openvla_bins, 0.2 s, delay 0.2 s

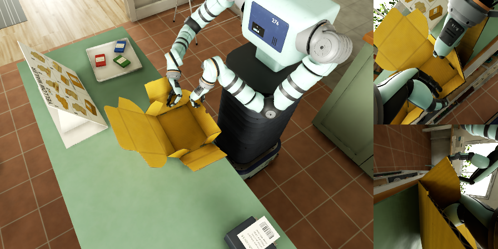R -79 -92 1173, -51 79 34, 62 61 -50, 0, tips 13 33 105, 18 45 106, 4 43 105. L 52 -95 1148, 17 46 87, 81 -58 14, 14, tips 13 -19 105, 18 -48 105, 3 -43 105. Base. Camera 1775, -1 -56 -83

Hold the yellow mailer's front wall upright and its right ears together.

128 128 129 121 120 135 0 129 136 126 127 123 127 128 124 127 127 128 128 129 129 127 18 128 123 127 128 127 127 128 129 127 128 128 128
